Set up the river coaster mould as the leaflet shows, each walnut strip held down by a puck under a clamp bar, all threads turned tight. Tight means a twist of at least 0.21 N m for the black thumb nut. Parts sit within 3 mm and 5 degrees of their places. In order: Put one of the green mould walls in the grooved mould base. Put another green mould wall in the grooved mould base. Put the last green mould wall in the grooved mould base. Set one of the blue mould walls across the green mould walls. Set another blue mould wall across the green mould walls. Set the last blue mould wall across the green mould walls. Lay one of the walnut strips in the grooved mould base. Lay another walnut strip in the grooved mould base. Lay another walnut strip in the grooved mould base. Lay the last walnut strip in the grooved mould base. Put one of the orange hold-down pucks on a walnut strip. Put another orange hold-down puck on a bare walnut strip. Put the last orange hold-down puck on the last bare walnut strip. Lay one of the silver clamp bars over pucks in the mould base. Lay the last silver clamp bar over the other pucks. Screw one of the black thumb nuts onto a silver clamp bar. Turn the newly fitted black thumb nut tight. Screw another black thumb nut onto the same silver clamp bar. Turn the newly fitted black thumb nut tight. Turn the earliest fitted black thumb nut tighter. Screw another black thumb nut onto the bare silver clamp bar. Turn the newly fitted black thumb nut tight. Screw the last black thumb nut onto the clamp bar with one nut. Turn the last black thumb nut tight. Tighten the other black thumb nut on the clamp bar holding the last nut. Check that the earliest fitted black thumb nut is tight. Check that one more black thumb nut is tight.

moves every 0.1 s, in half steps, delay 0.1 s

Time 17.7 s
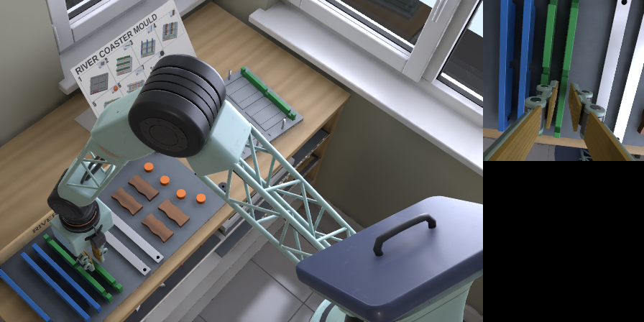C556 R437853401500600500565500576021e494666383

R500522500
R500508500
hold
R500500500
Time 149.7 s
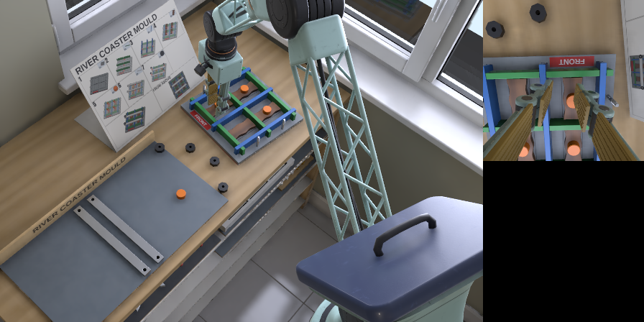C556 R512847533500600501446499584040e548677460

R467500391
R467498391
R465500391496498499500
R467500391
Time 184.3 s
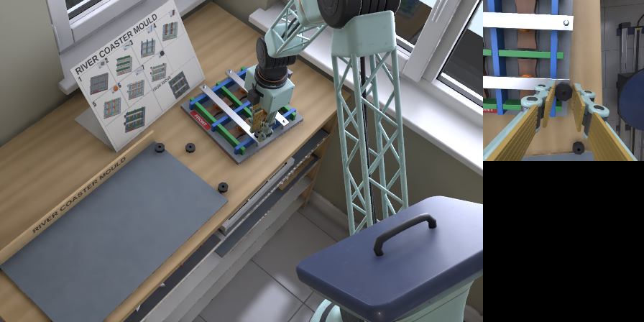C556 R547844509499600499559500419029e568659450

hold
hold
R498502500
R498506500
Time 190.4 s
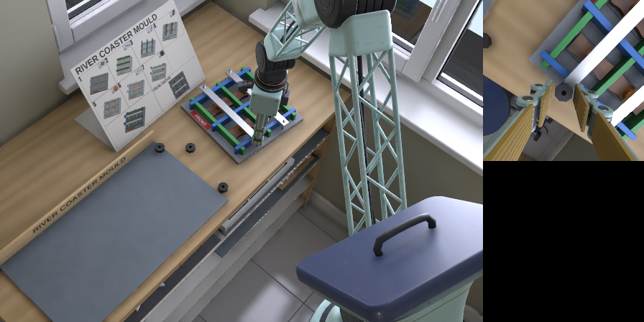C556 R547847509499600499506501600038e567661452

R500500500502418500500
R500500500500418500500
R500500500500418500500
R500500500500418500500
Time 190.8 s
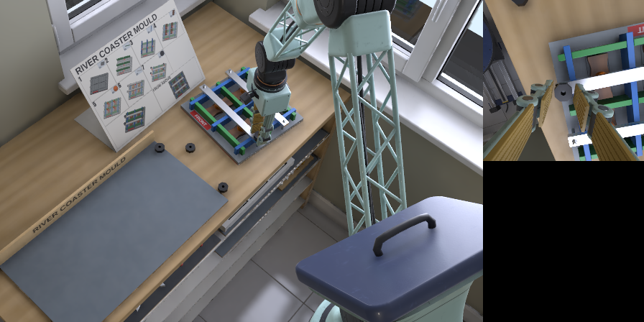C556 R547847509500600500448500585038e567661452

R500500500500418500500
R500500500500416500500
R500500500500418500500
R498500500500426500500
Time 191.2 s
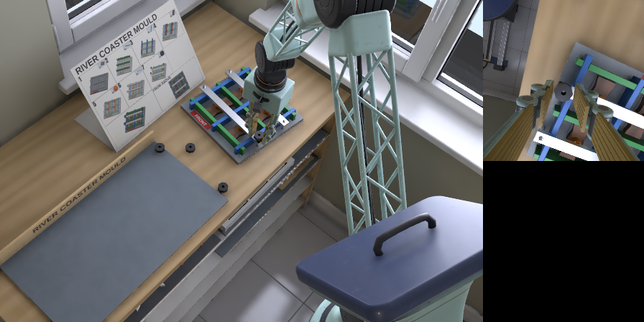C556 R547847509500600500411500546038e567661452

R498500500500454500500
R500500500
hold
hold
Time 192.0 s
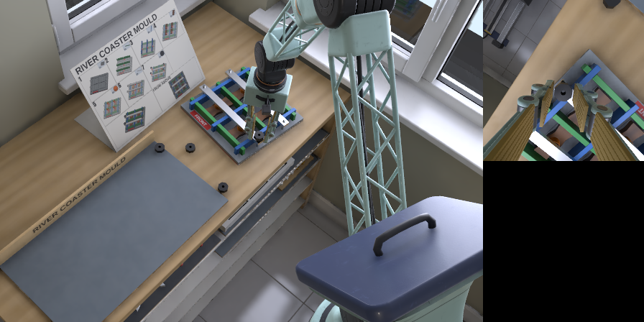C556 R547847509500600500402500521029e567661452

hold
hold
R500500500500508500500
R500500500500538500490
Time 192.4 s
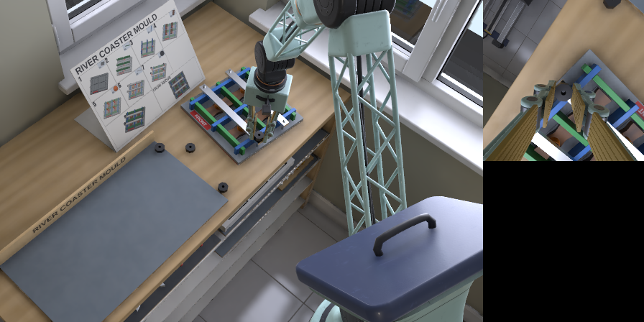C556 R547847509500600500403500522029e567661452

R500500500500568500500
R500500500500580500500
R500500500500582500500
R500500500500582500500
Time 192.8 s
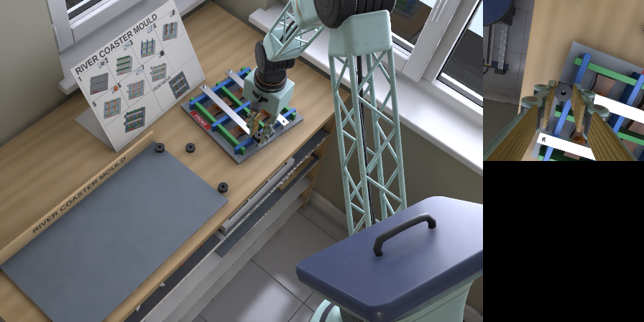C556 R547847509500600500428500570029e567661452

R500500500500584500500
R500500500500584500500
R500500500500582500500
R500500500500582500500
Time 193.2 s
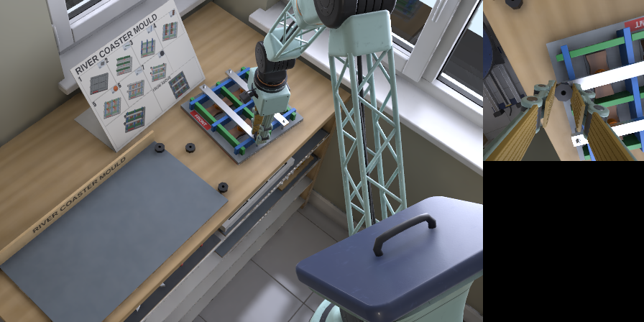C556 R547847509500600500475500597029e567661452

R500500500500582500500
R500500500500582500500
R500500500500584500500
R500500500500584500500
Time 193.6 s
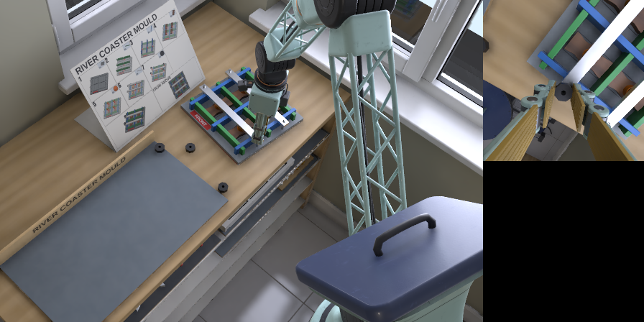C556 R547847509500600500535500594029e567661452

R500500500500582500500
R500500500500582500500
R500500500500584500500
R500500500500584500500
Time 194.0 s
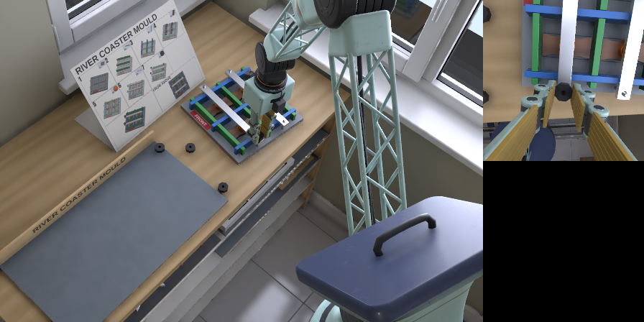C556 R547847509500600500587500549029e567661452

R500500500500582500500
R500500500500582500500
R500500500500584500500
R500500500500584500500
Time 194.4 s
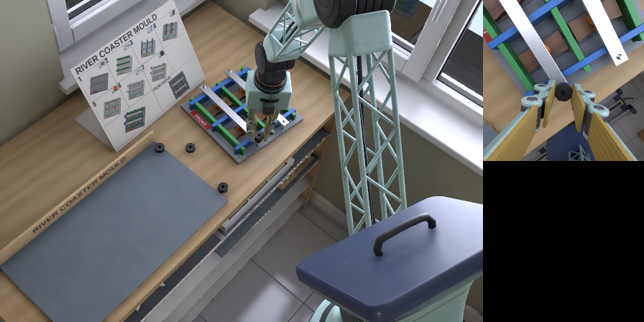C556 R547847509500600500600500498029e567661452

R500500500500582500500
R500500500500582500500
R500500500500582500500
R500500500500582500500
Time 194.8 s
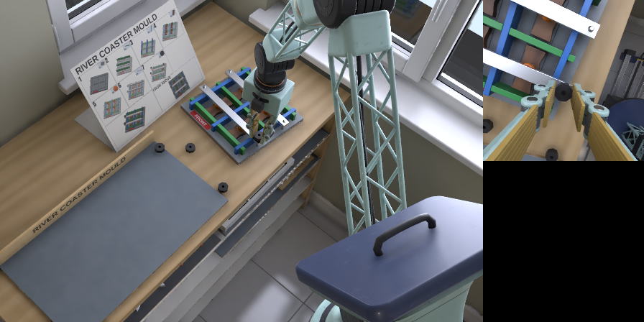C556 R547848509500600500576500434029e567661452

R500500500500584500500
R498500500500584500500
R500500500500582500500
R500500500500582500500
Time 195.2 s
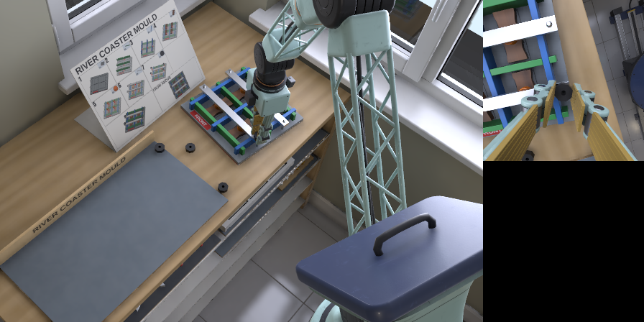C556 R547848509500600500524500403029e567661452

R500500500500584500500
R498500500500582500500
R500500500500582500500
R500500500500582500500
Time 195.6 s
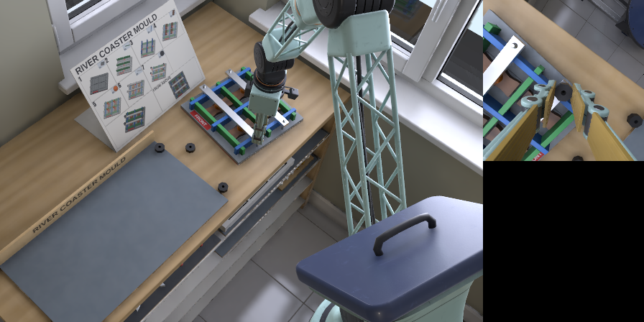C556 R547848509501600500463500407029e567661452

R500500500500584500500
R500500500500584500500
R500500500500568500500
R500500500500534500500
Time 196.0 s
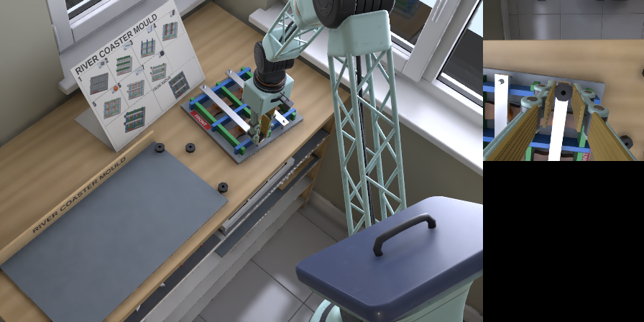C556 R547848509500600500421500439029e567662452

hold
R500500500500500500500
hold
hold
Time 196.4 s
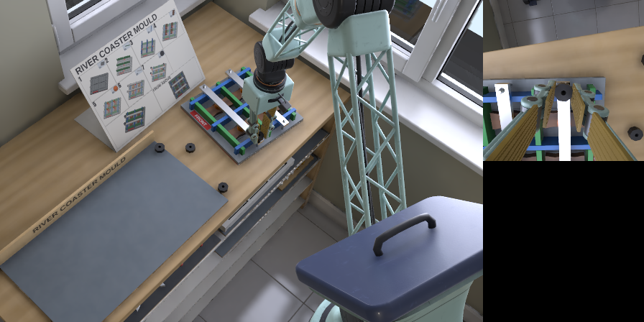C556 R547848509500600500416500446029e567662452

R498500500500500500510
R498500500500500500509
hold
hold
R502500500500484500500
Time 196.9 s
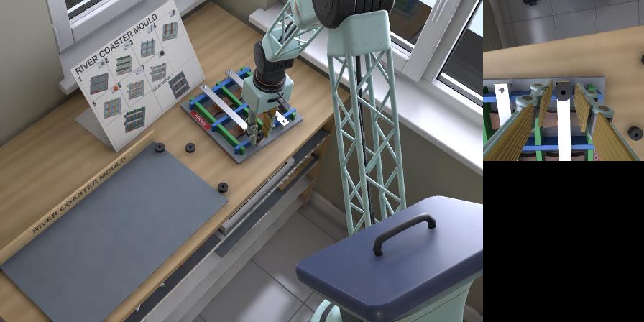C556 R547848509500600500416500446039e567662452

R500500500500452500500
R500500500500428500500
R500500500500418500500
R500500500500416500500
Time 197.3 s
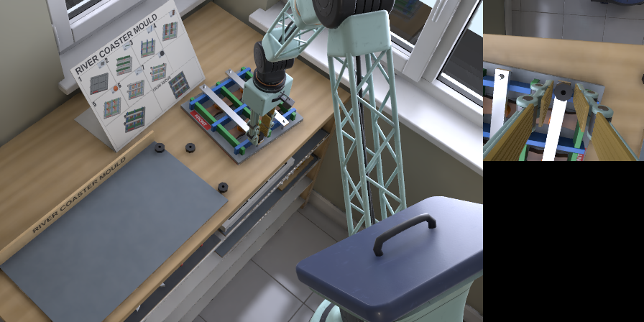C556 R547848509501600500436500423038e566662452

R500500500500416500500
R500500500500418500500
R500500500500418500500
R500500498500418500500
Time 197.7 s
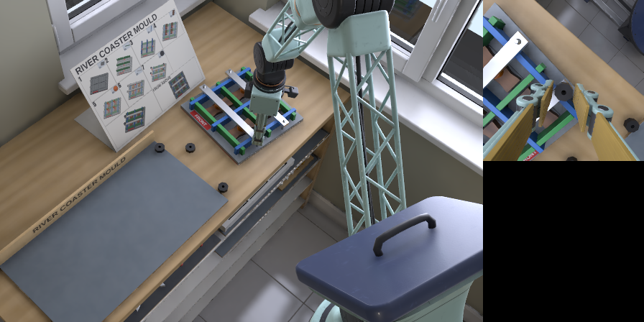C556 R547848509500600500500500400038e566661452

R500500498500418500500
R502500500500418500500
R502500500500418500500
R500500500500418500500
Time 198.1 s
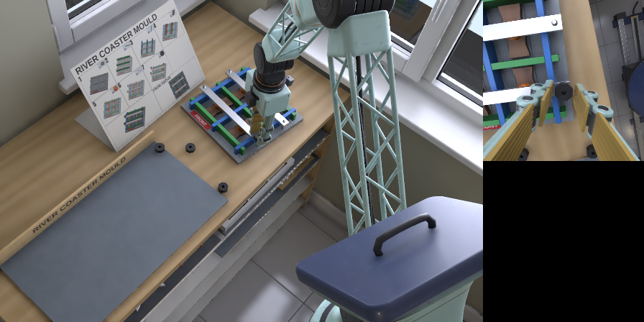C556 R547848509500600501558500418038e567661452

R500500500500416500500
R500500500500416500500
R500500500500418500500
R500500500500418500500
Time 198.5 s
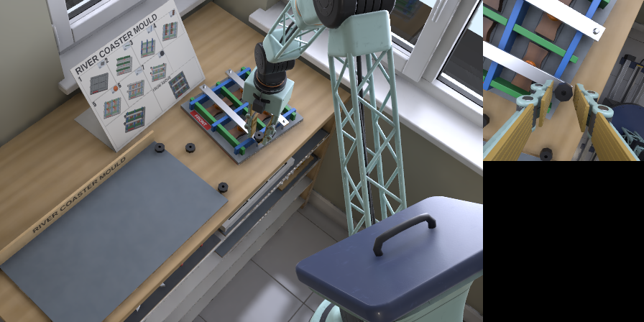C556 R547848509500600501594500467038e567661452

R500500500500418500500
R500500500500418500500
R500500500500418500500
R502500500500418498500
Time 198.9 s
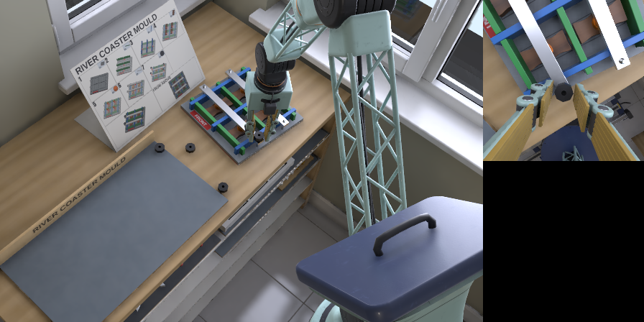C556 R547848509499600500596500527038e567661452

R502500500500416498500
R500500500500416500500
R500500500500418500500
R500500500500418500500
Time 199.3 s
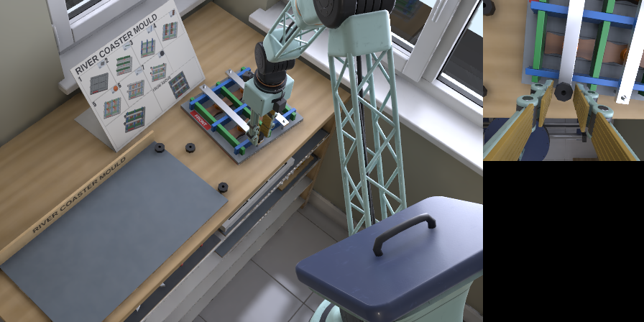C556 R547848509500600500562500578038e567661452

R498500500500418500500
R500500502500418500500
R500500500500418500500
R500500500500418500500
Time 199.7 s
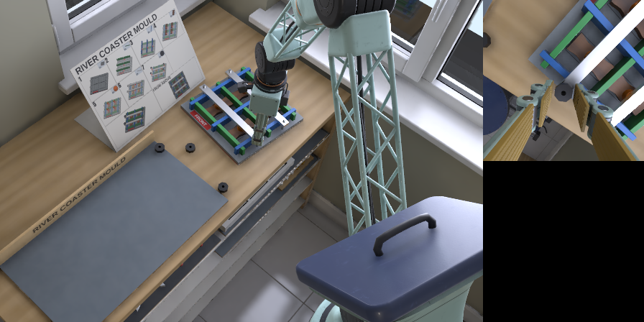C556 R547848509500600500506500600038e567661452

R500500500500418500500
R500500502500416500500
R500500500500416500500
R500500500500418500500
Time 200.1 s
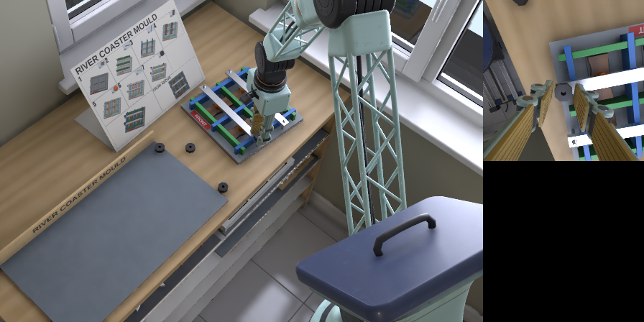C556 R547848509500600500447500585038e567662452

R500500500500418500500
R500500500500418500500
R498500500500418500500
R498500500500442500500
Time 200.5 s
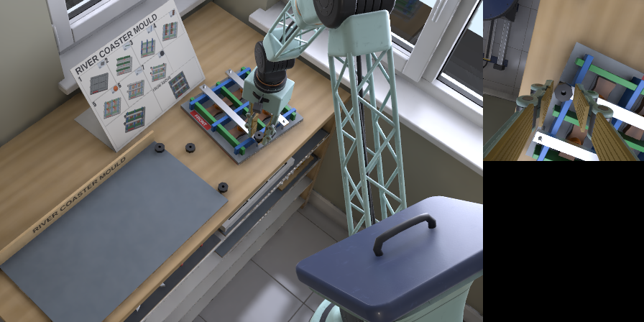C556 R547848509500600500408500539038e567662452

R500500500500476500500
R500500500500496500500
hold
R500500500500502500485
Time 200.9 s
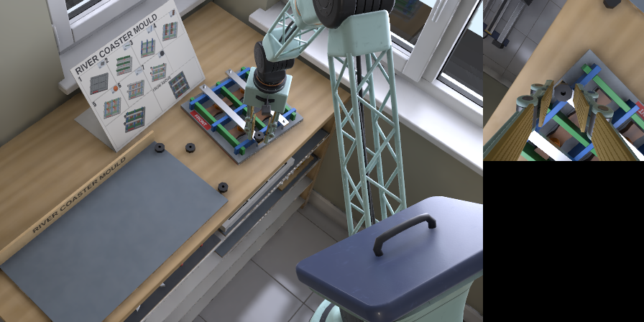C556 R547848509500600500402500521038e567662452

hold
R500500500500500500500
hold
hold
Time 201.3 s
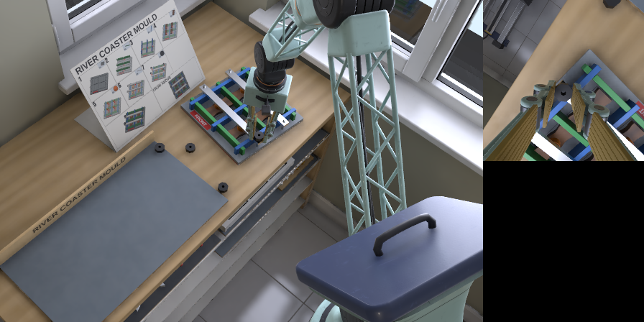C556 R547848509500600500402500521029e567662452

R500500500500524500500
R500500500500558500492
R500500500500578500500
R500500500500582500500
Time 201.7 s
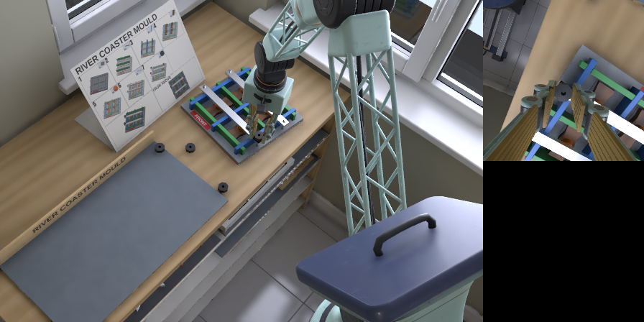C556 R547848509500600500415500553029e567662452

R500500500500582500500
R500500500500584500500
R500500500500584500500
R500500500500582500500
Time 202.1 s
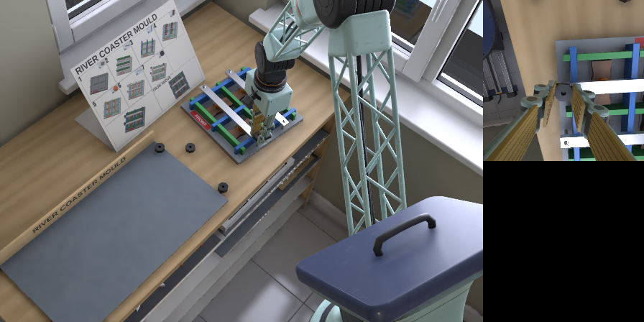C556 R547848509500600500455500589029e567662452

R500500500500582500500
R500500500500582500500
R500500500500582500500
R500500500500584500500
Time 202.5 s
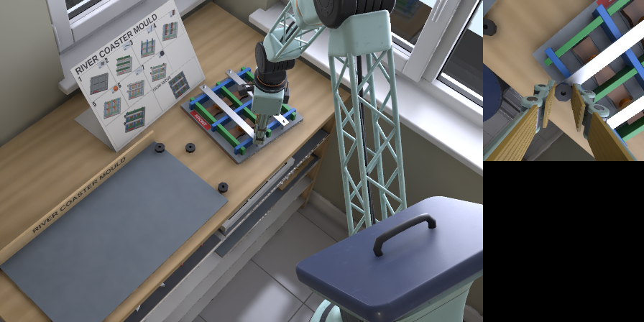C556 R547848509500600500522500598029e567661452

R500500500500584500500
R500500500500582500500
R500500500500582500500
R500500500500582500500
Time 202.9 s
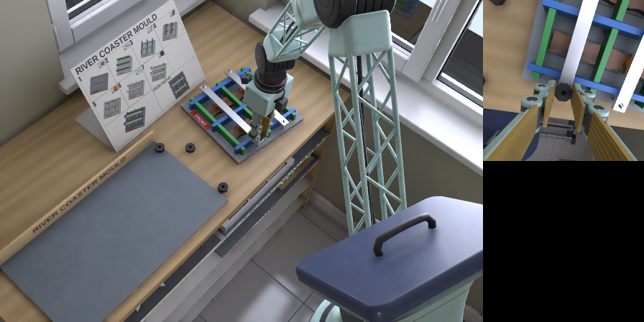C556 R547848509500600500569500572029e567661452

R500500500500582500500
R500500500500584500500
R500500498500584500500
R500500500500582500500
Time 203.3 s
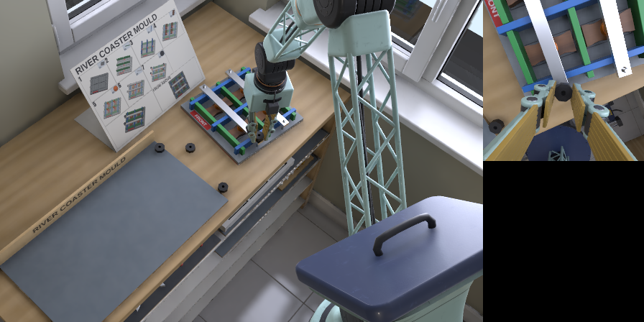C556 R547848509500600500599500511029e567661452

R500500500500582500500
R500500500500582500500
R500500500500582500500
R500500500500584500500
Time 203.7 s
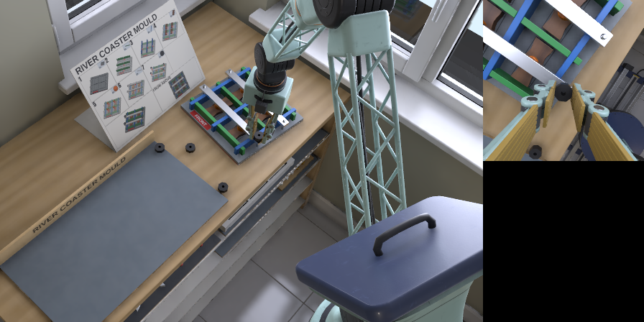C556 R547848509500600500588500452029e567661452

R498500500500584500500
R498500500500582500500
R498500500500582500500
R498500500500582500500
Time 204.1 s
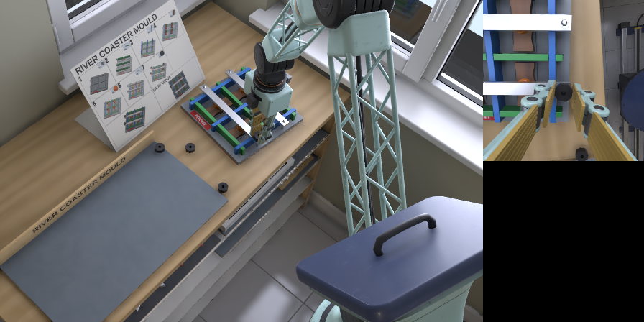C556 R547848509500600500544500410029e567662452

R498500500500582500500
R498500500500582500500
R498500500500584500500
R498500500500584500500
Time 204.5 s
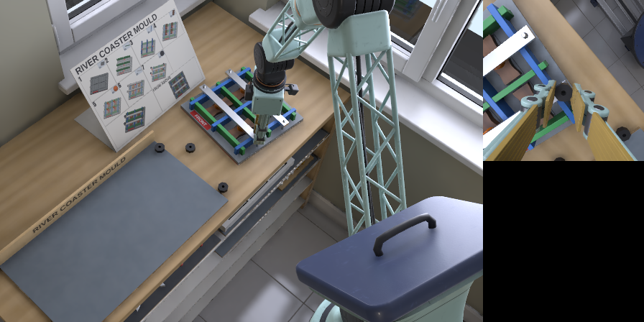C556 R547848509501600500484500401029e567662452

R498500500500582500500
R498500500500582500500
R498500500500582500500
R498500500500578500500
